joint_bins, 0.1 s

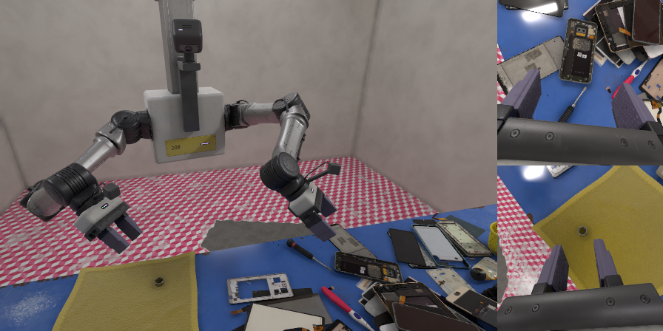R joints 56 46 -33 96 -100 78 -17, 618 -270 120, 45 55 -70, 78 -63 0, 36. L joints 108 10 -123 59 -107 80 102, 744 184 128, 48 56 -68, 76 -64 1, 94. Torso joints 109. Base. Camera 1195 -228 538, -83 37 -41, 40 92 1

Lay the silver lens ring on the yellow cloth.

done
